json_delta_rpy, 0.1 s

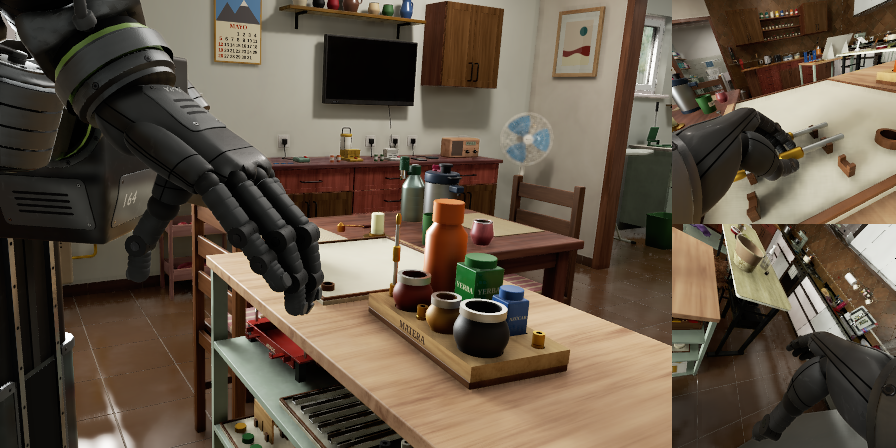R 354 -423 314, 2 1 -100, 98 -18 2, 81, tips 13 -17 100, 18 95 101, 3 95 102, -10 96 99, -24 93 82. L 185 691 31, 47 -34 -82, -80 -56 -22, 11, tips 13 -25 105, 21 -49 106, 5 -50 106, -8 -34 56, -18 -33 50. Base. Camera 458 -749 426, -11 97 -21, 99 12 4

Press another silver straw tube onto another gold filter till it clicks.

{"left": {"grip": 0.00, "thumb": {"thumb_x": 0.0, "thumb_y": -5.1, "thumb_z": -0.8}, "index": {"index_x": 0.3, "index_y": 2.7, "index_z": -0.6}, "middle": {"middle_x": 0.0, "middle_y": 1.7, "middle_z": -0.6}, "ring": {"ring_x": 0.1, "ring_y": -0.1, "ring_z": -1.6}, "little": {"little_x": -0.2, "little_y": 0.0, "little_z": -1.1}}}
